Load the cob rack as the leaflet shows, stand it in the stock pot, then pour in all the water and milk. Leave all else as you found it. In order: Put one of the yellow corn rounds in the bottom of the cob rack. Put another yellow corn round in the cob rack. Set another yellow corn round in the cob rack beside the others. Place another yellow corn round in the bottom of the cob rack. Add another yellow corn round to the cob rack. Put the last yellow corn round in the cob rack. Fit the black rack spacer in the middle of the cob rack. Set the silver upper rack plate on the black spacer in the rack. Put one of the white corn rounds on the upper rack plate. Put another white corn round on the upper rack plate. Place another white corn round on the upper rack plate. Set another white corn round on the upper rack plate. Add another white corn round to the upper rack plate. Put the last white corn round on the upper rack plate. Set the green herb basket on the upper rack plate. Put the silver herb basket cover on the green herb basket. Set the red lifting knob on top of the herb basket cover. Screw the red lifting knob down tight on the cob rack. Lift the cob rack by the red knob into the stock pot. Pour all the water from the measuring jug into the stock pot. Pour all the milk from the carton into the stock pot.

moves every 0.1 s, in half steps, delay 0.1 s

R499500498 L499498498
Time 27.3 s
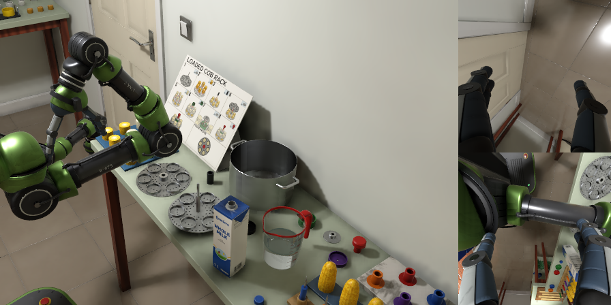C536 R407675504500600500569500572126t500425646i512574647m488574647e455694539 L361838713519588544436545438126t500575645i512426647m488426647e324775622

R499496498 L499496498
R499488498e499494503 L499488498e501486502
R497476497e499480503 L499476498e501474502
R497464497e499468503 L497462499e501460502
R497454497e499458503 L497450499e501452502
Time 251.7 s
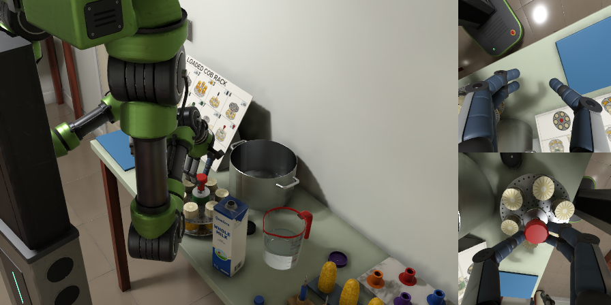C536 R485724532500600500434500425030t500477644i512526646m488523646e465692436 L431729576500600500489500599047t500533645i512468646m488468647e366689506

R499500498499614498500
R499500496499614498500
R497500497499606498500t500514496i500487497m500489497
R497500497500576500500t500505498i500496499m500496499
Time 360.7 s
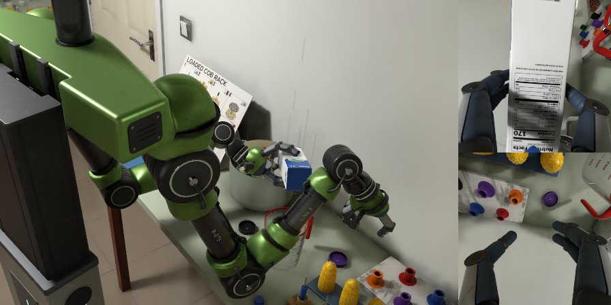C536 R593713471519594528417500556058t500462646i512536647m488537646e510721439 L553712531593488467503596473061t500543645i512464646m488464646e426723515

L498488492563500501500
L497476499563500501500
L497468503563498501500
L499468509561498502500
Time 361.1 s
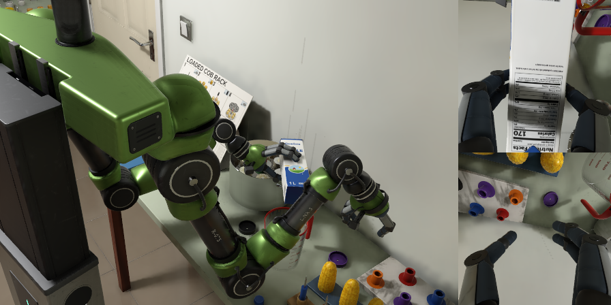C536 R593713471519594528417500556058t500462646i512536647m488537646e510721439 L553711529593502464502599510061t500543645i512464646m488464646e427723514

L498478513561498502500
L497498518561500502500
L496518522561500500500
L496526522554500500500
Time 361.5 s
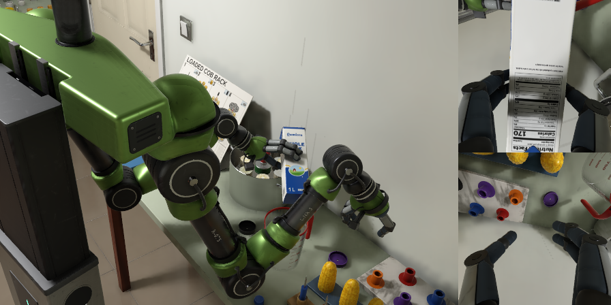C536 R593713471519594528417500556058t500462646i512536647m488537646e510721439 L553707532593516468500589545061t500543645i512464646m488464646e429722513

L493522519544500499500
L476502512534504500500
L454480502527512498500
L424458490528520496500
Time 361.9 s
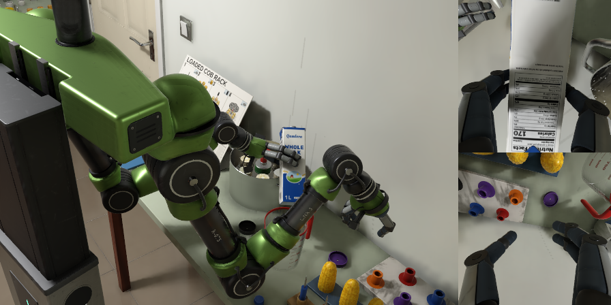C536 R593713471519594528417500556058t500462646i512536647m488537646e510721439 L552711535593525473501573569061t500543645i512464646m488464646e427723511

L402448480534526494500
L391450471539530490500
L391460460541532489500
L399476450542534487500
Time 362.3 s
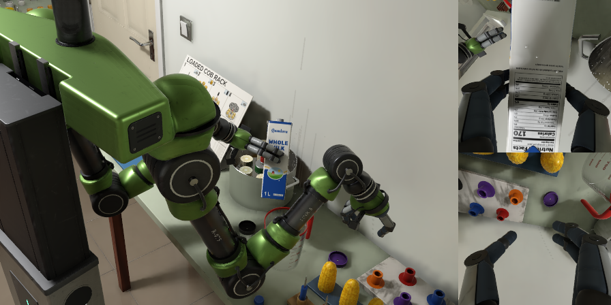C536 R593713471519594529417500556058t500462646i512536647m488537646e510721439 L538704532590528466512558580061t500543645i512464646m488464646e418725509

L406490439543532484500
L414506431543530483500
L420520424542528481500
L428532418542528479500
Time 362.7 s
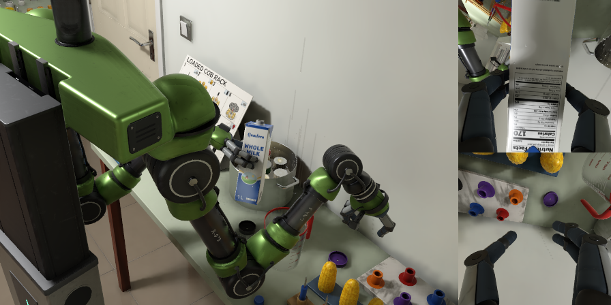C536 R593713471519594528417500556058t500462646i512536647m488537646e511721439 L521702523585531457532535588061t500543645i512464646m488464646e403727503

L437542413539528477500
L446554406530526480500
L452564400517524486500
L463572394506524494500
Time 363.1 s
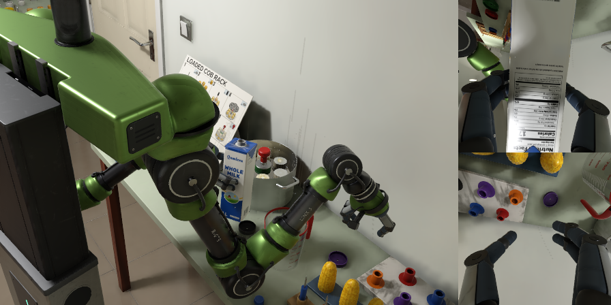C536 R593713471519594528417500556058t500462646i512536647m488537646e511721439 L510708508581532451549509587061t500543645i512464646m488464646e382725496

L473574393501522497500
L487572397500520500500
L497568409500516500500
L502560439
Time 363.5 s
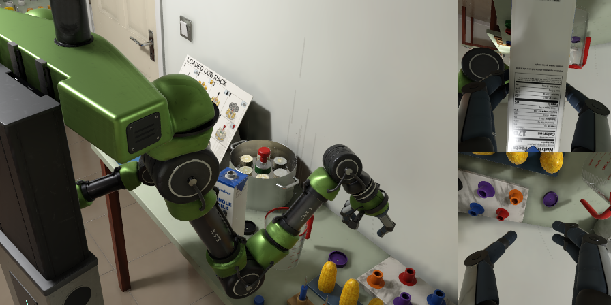C536 R593713471519594528417500556058t500462646i512536647m488537646e511721439 L505721490575531442560505580061t500543645i512464646m488464646e369722499

L501554468
L499544490
L497532497500502500500t500488499i500508499m500508499
L497518499t500496500i500503500m500503500
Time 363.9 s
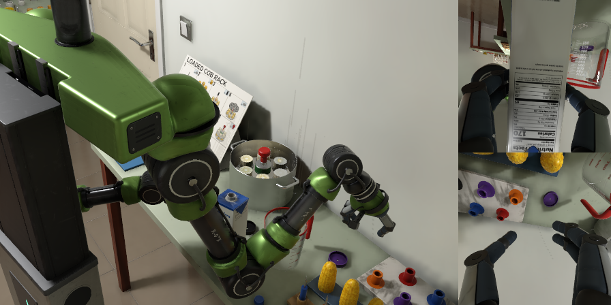C536 R593713471519594528417500556058t500462646i512536647m488537646e511721439 L506731482573531439563505578061t500543645i512464646m488464646e368722502

Lt500501500i500499500m500499500
Lt500502500i500498500m500498500
Lt500503500i500497500m500497500
Lt500504500i500496500m500496500
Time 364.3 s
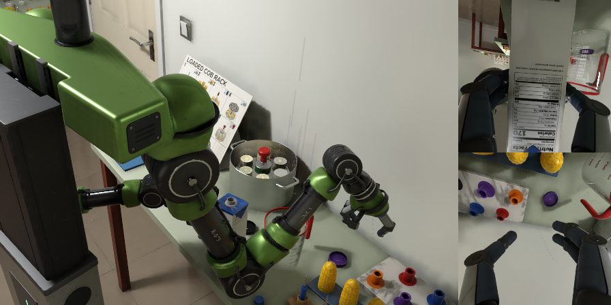C536 R593713471519594528417500556058t500462646i512536647m488537646e511721439 L506733482572531438564505577066t500545645i512461646m488462647e368722502

Lt500511500i500487500m500486500
Lt500508500m500488500
Lt500504501
hold
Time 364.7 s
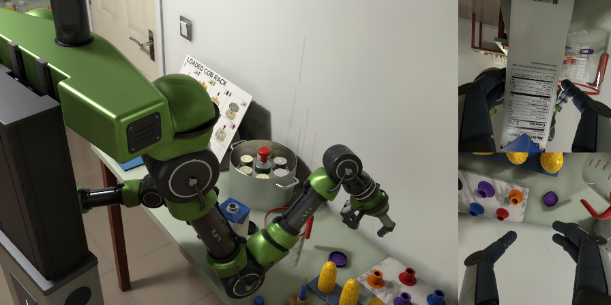C536 R593713471519594528417500556058t500462646i512536647m488537646e511721439 L506733482572531438564505577085t500553645i512451647m488451647e368722502

L496498501
L481492514t500499500m500499500
L463484530
L439474552
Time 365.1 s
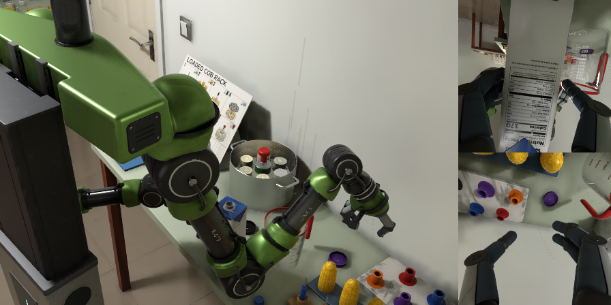C536 R593713471519594528417500556058t500462646i512536647m488537646e511721439 L505733482572531438564505577088t500554646i512448647m488449647e368721501

L423466564
L425466561
L440472548
L463484528
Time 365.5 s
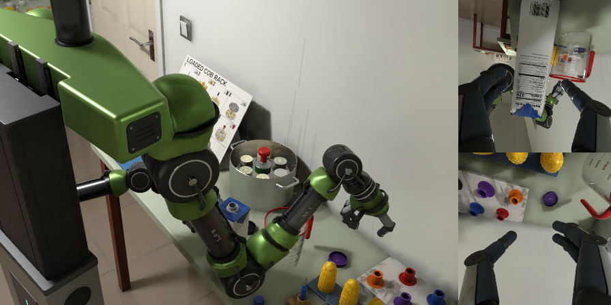C536 R592713471519594528417500556058t500462646i512536647m488537646e511721439 L494728492572531438563505577087t500553646i512448647m488448647e359717492

hold
hold
hold
hold
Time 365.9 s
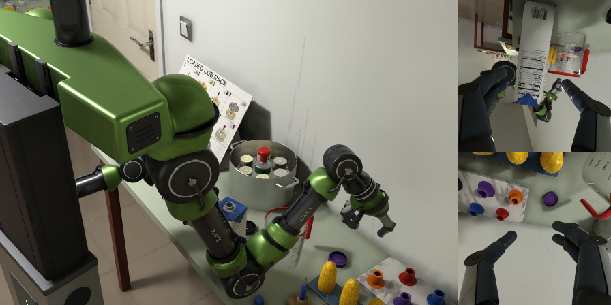C536 R593713471519594528417500556058t500462646i512536647m488537646e511721439 L490726496572531438564505577087t500553646i512448647m488448647e358716486

L497498499
hold
hold
hold
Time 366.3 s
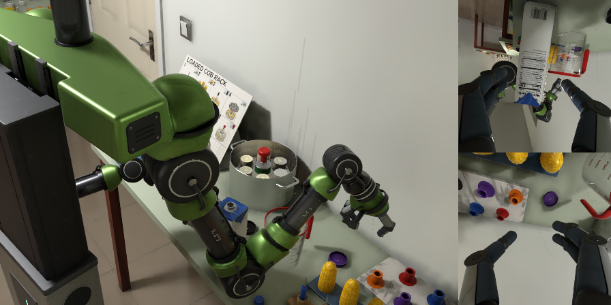C536 R593713471519594528417500556058t500462646i512536647m488537646e511721439 L490726496572531438564505577087t500553646i512448647m488448647e358716486

hold
hold
hold
hold
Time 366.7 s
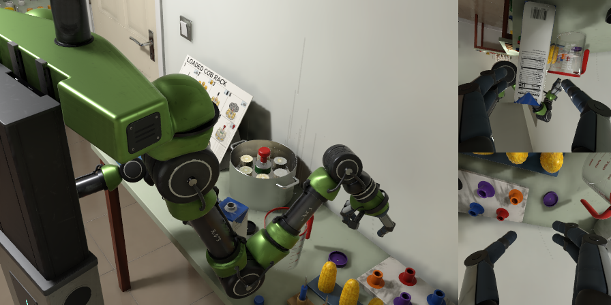C536 R593713471519594528417500556058t500462646i512536647m488537646e511721439 L490726496572531438564505577087t500553646i512448647m488448647e358716486

hold
hold
hold
hold
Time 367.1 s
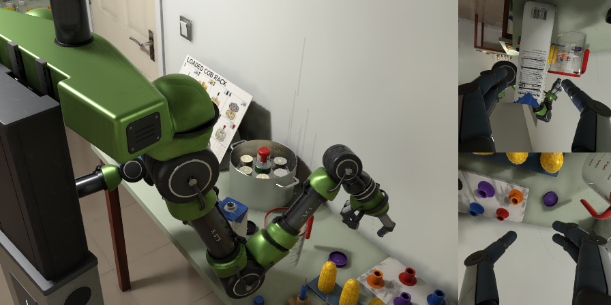C536 R593713471519594528417500556058t500462646i512536647m488537646e511721439 L490726496572531438564505577087t500553646i512448647m488448647e358716486

hold
hold
hold
hold
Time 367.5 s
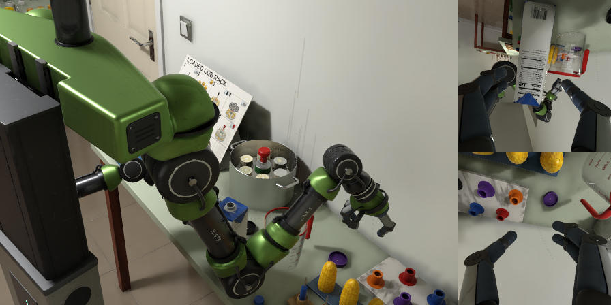C536 R593713471519594528417500556058t500462646i512536647m488537646e511721439 L490726496572531438564505577087t500553646i512448647m488448647e358716486

hold
hold
hold
hold
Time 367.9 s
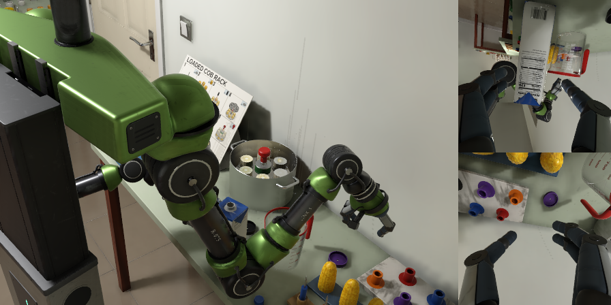C536 R593713471519594528417500556058t500462646i512536647m488537646e511721439 L490726496572531438564505577087t500553646i512448647m488448647e358716486

hold
hold
hold
hold
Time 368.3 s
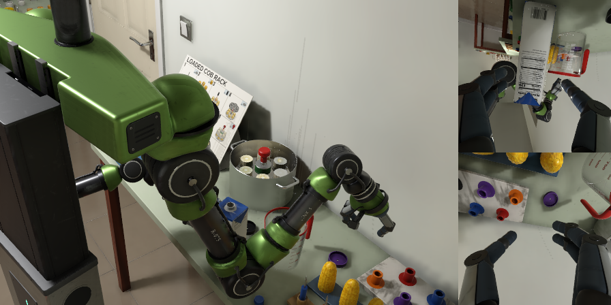C536 R593713471519594528417500556058t500462646i512536647m488537646e511721439 L490726496572531438564505577087t500553646i512448647m488448647e358716486

hold
hold
hold
hold
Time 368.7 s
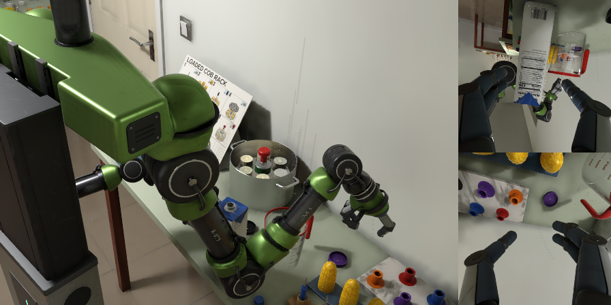C536 R593713471519594528417500556058t500462646i512536647m488537646e511721439 L490726496572531438564505577087t500553646i512448647m488448647e358716486

hold
hold
hold
hold
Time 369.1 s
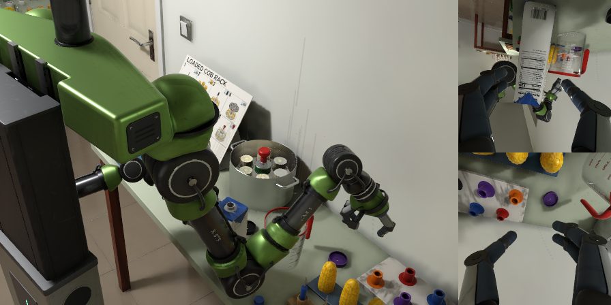C536 R593713471519594528417500556058t500462646i512536647m488537646e511721439 L490726496572531438564505577087t500553646i512448647m488448647e358716486

hold
hold
hold
hold
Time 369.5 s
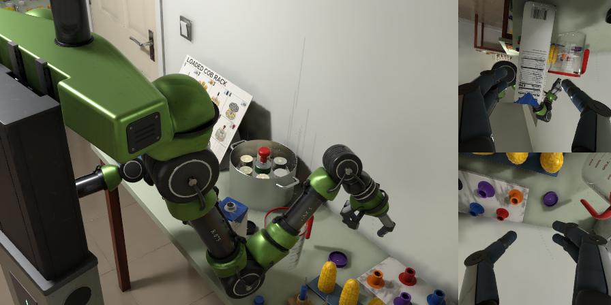C536 R593713471519594528417500556058t500462646i512536647m488537646e511721439 L490726496572531438564505577087t500553646i512448647m488448647e358716486

hold
hold
hold
hold
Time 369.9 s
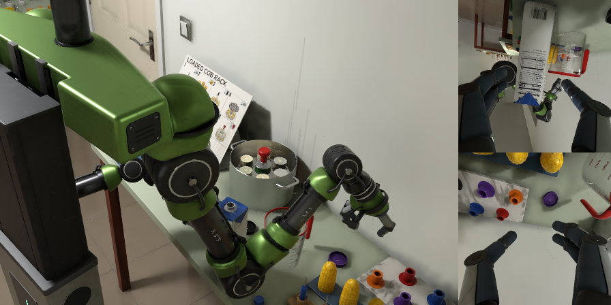C536 R593713471519594528417500556058t500462646i512536647m488537646e511721439 L490726496572531438564505577087t500553646i512448647m488448647e358716486

hold
hold
hold
hold
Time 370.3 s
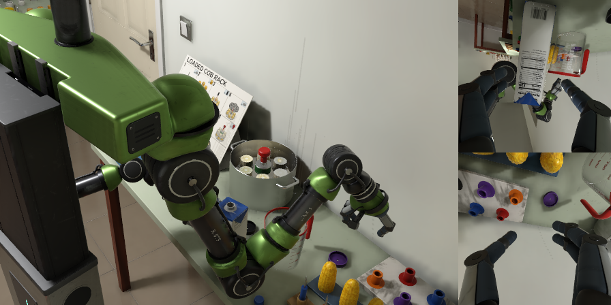C536 R593713471519594528417500556058t500462646i512536647m488537646e511721439 L490726496572531438564505577087t500553646i512448647m488448647e358716486

hold
hold
hold
hold
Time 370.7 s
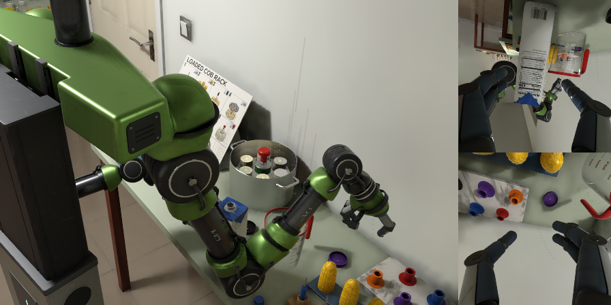C536 R593713471519594528417500556058t500462646i512536647m488537646e511721439 L490726496572531438564505577087t500553646i512448647m488448647e358716486

hold
hold
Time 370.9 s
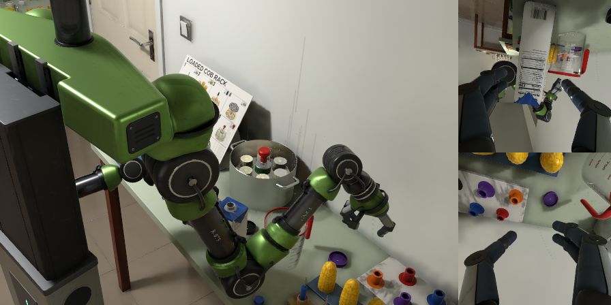C536 R593713471519594528417500556058t500462646i512536647m488537646e511721439 L490726496572531438564505577087t500553646i512448647m488448647e358716486

hold
hold
hold
hold
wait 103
done
